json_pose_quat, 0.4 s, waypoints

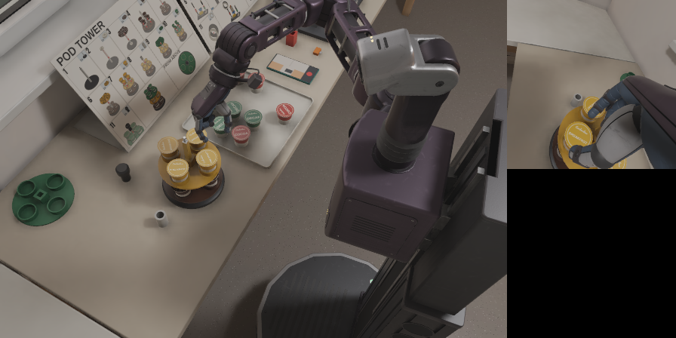R 403 -76 222, -23 14 -96, 68 73 -6, 24, tips 13 14 104, 13 65 105, 6 36 62, -8 34 55, -18 33 50. Base. Camera 106 464 999, 20 -52 -83, -93 -36 0
{"arm": {"position": [0.403, -0.076, 0.222], "rotation": [0.133, -0.367, -0.920, -0.021], "gripper": 0.024, "thumb": [0.013, 0.014, 0.104], "index": [0.013, 0.065, 0.105], "middle": [0.006, 0.036, 0.062], "ring": [-0.008, 0.034, 0.055], "little": [-0.018, 0.033, 0.050]}, "base": [0.000, 0.000, 0.000]}

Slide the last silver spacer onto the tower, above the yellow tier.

{"arm": {"index": [0.012, 0.065, 0.105]}, "base": [0.034, -0.057, 0.243]}
